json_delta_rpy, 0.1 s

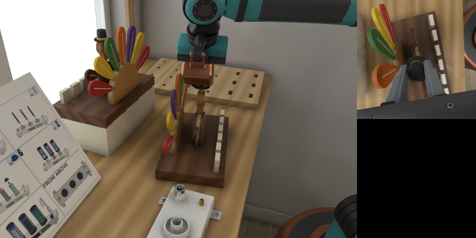R 578 116 220, 5 -35 -94, -99 -16 1, 25. Base. Camera 395 855 554, 27 -82 -51, -95 -33 3

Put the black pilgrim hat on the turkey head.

{"arm": {"position": {"x": 0.1, "y": 0.1, "z": -2.5}, "grip": 0.00}}
